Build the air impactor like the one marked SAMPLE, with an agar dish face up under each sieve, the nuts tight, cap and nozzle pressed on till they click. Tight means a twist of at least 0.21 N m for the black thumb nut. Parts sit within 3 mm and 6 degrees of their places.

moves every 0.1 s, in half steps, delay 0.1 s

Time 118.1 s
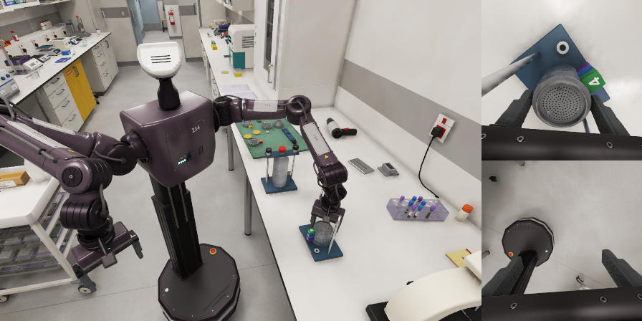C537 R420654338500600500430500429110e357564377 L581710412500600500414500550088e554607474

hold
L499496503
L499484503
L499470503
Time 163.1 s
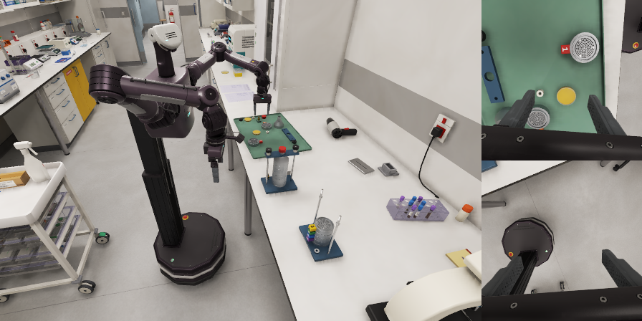C537 R477654438500600500494500400110e404564426 L532686624500600496400500497074e465594651

L479578553504500500500e490552519
L482574548504500499500e492548514
L483566541504500499500e492542512
L485554534
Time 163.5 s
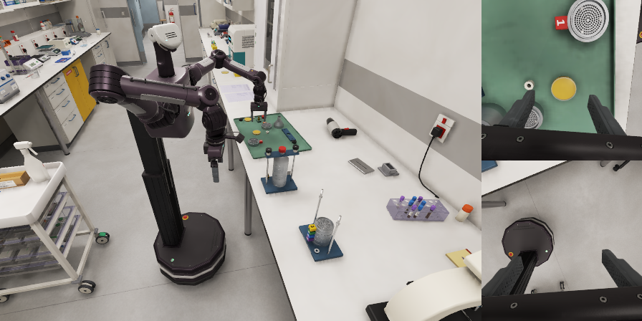C537 R477654438500600500494500400110e404564426 L528706636500600499400500498074e462608656

L490536523
L494520513
hold
L498500501
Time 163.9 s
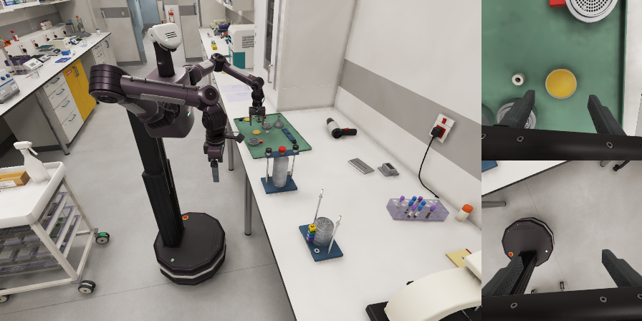C537 R477654439500600500494500400110e404564426 L526713641500600500400500498074e461610657

L497498499
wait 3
L499498498
L499498496
hold
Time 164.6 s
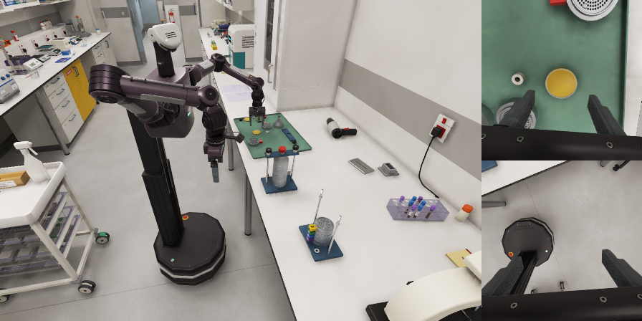C537 R477654438500600500494500400110e404564426 L526713641500600500400500498074e462610657

hold
hold
L497506499
L497516499
L499530498
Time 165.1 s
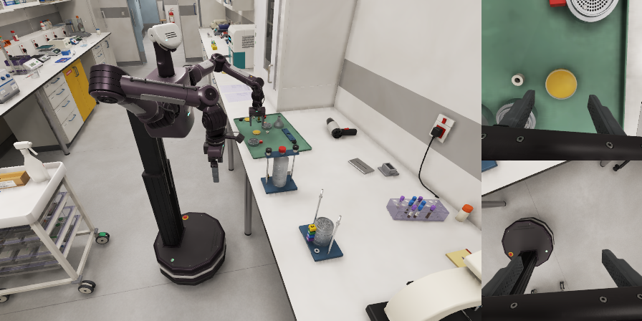C537 R477654438500600500494500400110e404564426 L526714641500600500400500498074e462611656

L499542498
L499544498
L499540498
L497528499
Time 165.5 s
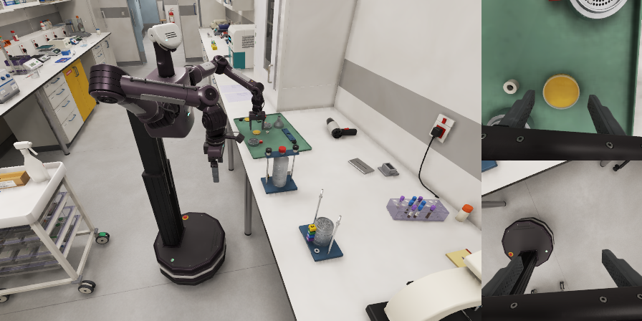C537 R477654438500600500494500400110e404564426 L527723640500600500400500498074e465614654

L496516500
L498506501
hold
hold
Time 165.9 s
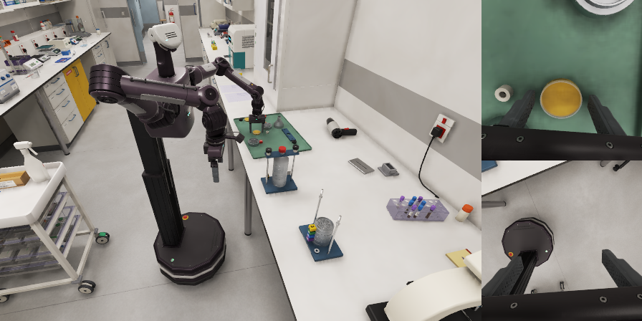C537 R477654438500600500494500400110e404564426 L526727640500600500400500498074e466615654

L497498499502502499479
hold
L497498499500500500500
hold
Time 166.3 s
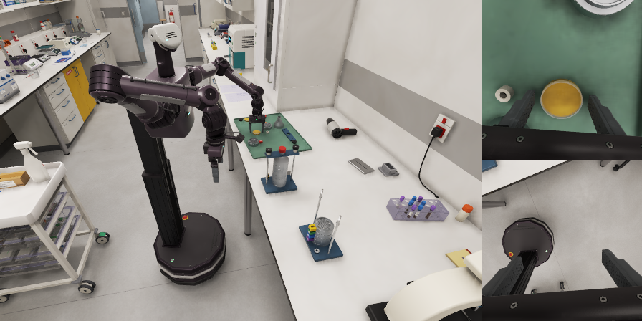C537 R477654438500600500494500400110e404564426 L526727640500600500400500499074e466615654

hold
hold
hold
L498490501
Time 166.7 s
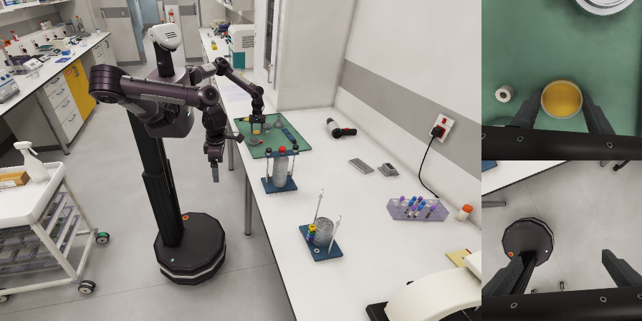C537 R477654438500600500494500400110e404564426 L526727640500600500400500498056e466615654

L498476501
L499456498
L498440494
L502422484
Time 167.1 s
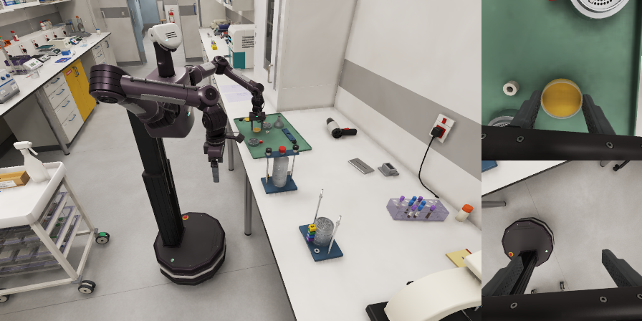C537 R477654438500600500494500400110e404564426 L527718640500600500400500498056e463612656

L505412474
L511410462500502500500
L514412452e518466485
L515412449501502502500
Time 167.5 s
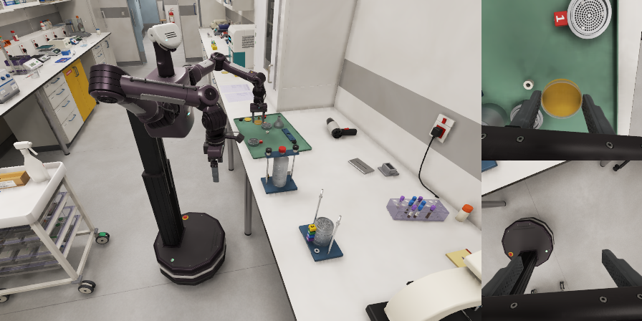C537 R477654439500600500494500400110e404564426 L529699632501600500400501499056e463606656

L515412449501504502500e525458476
L516414447e525452471
L514414447500502500500e522444468
L515416449e522438462
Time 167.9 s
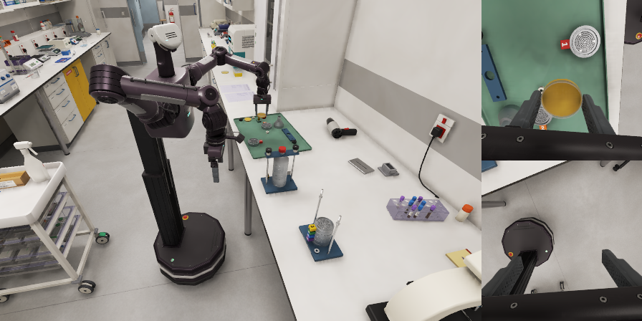C537 R477654438500600500494500400110e404564426 L533683622500600500400500501056e466599652

L514418452500502500500e520438458
L513426456e516442458
L510440464e514454463
L506458476e509470473
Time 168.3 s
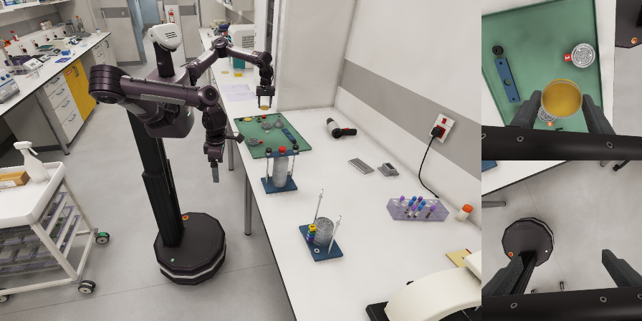C537 R477654438500600500494500400110e404564426 L537664611500600501400500502056e470584642

L503474486e506480481
L500488496e504490488
hold
hold
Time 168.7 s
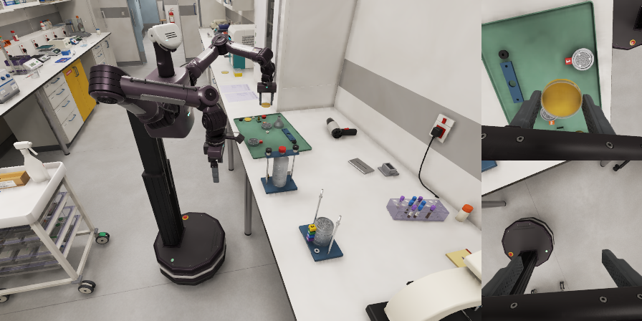C537 R477654438500600500494500400110e404564426 L537661609500600500400500502056e470581640

hold
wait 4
L497500503
hold
hold
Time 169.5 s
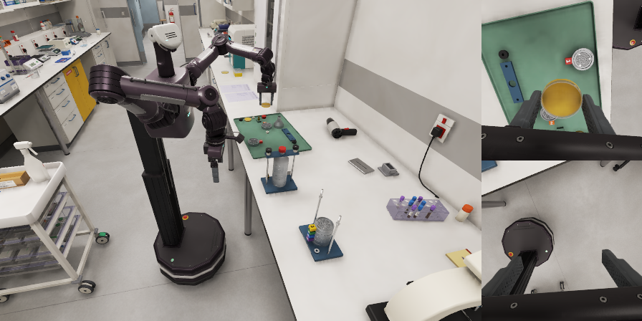C537 R477654438500600500494500400110e404564426 L537661610500600500400500502056e470581640

hold
B502498497
L497498499 B506493489
B512486477
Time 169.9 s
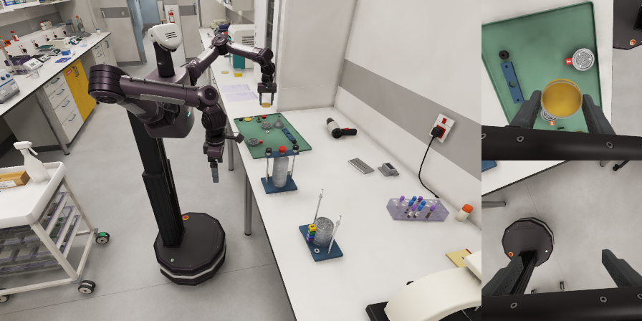C537 R476654437500600500493500400110e403564425 L539661607500600500400500503056e473581638

B519478465
B525471454
B530465444
B534460437
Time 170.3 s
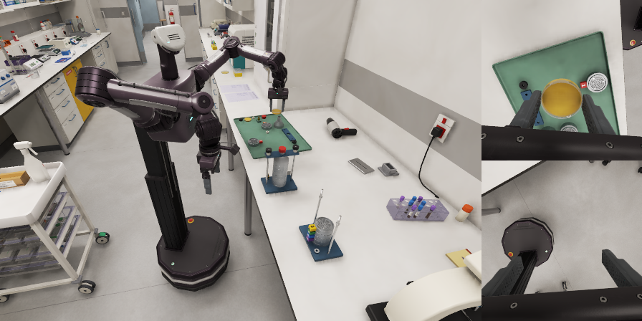C537 R472654414499600500479500402110e398564413 L557661575500600500401500517056e495581614

B537456431
L493496503 B538453427
B539452425
B539452424
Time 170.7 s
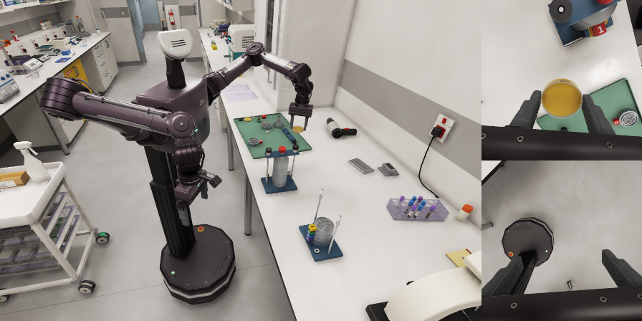C537 R460654384499600500461500408110e388564399 L574661526500600500406500535056e517581583

B538453426
B536455430
B534460437
B530465444
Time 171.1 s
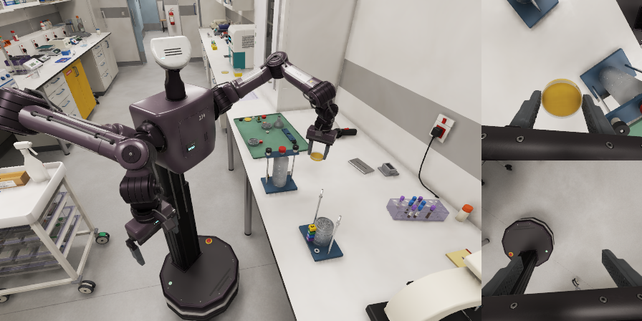C537 R436655350500600501440500420110e368564381 L581661459500600501418500557056e542581522

B525471453
B519478464
B513485476
B507492488
